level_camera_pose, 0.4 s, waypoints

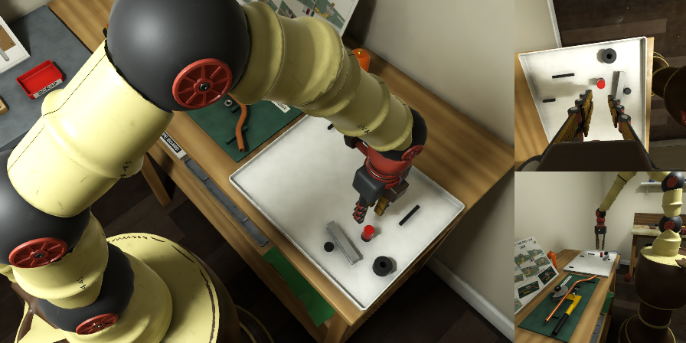R 169 834 385, -1 100 1, -80 0 -60, 32. Camera 943, -6 86 50, 100 7 0
R542708346499600501420500440032

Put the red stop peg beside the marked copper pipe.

R546713342499600500420500440032
